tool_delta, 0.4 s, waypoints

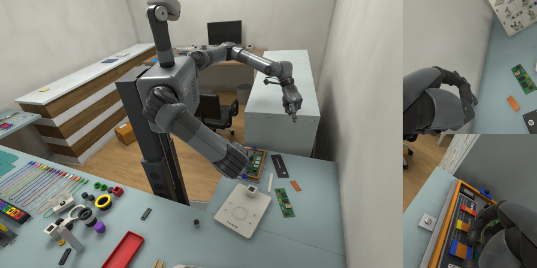R 141 855 856, 0 100 0, 61 0 79, 8, tips 17 29 108, 25 63 109, 6 44 75, -13 40 67. L 366 563 881, 7 100 -6, -19 7 98, 0, tips 35 -77 94, 30 -110 121, 6 -40 64, -13 -37 59. Base. Camera 877, -7 58 81, 99 12 0

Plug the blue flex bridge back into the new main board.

R500500500500500500493t500505500i500496500m500500500r500500500 L500500500t500500500i500500500m500500500r500500500 B500500500
